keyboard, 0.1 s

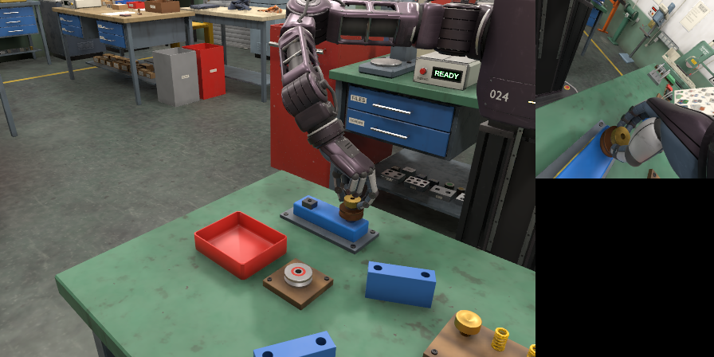R 149 383 679, 0 100 0, 84 0 -54, 23, tips 13 21 104, 21 57 105, 5 58 105, -8 34 50, -18 33 45. Base. Camera 1284, 0 45 89, 100 1 0

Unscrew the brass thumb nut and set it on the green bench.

> q12 x15 thumb 0 1 0 little 0 0 -1
